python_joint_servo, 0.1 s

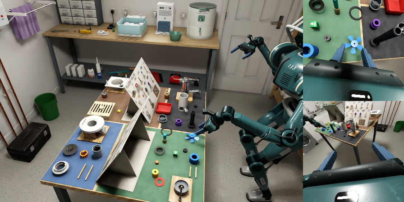R joints -27 34 70 133 -72 81 -34, 305 -383 248, 77 53 -34, 57 -82 3, 110. L joints 43 43 -27 84 -124 71 -4, 622 327 88, 57 -21 -80, -33 -94 1, 50. Torso joints 377. Base. Camera 785 1280 957, 9 -81 -58, -99 -11 0
right.servo_j([-0.465, 0.595, 1.216, 2.320, -1.253, 1.417, -0.586])
right.gripper.move(0.110)
left.servo_j([0.747, 0.752, -0.476, 1.459, -2.165, 1.239, -0.062])
left.gripper.move(0.050)
torso.move(0.377)
base.move(0.000, 0.000, 0.000)

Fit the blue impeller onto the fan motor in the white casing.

right.servo_j([-0.464, 0.594, 1.216, 2.320, -1.252, 1.417, -0.586])
left.servo_j([0.792, 0.686, -0.524, 1.358, -2.220, 1.211, -0.078])
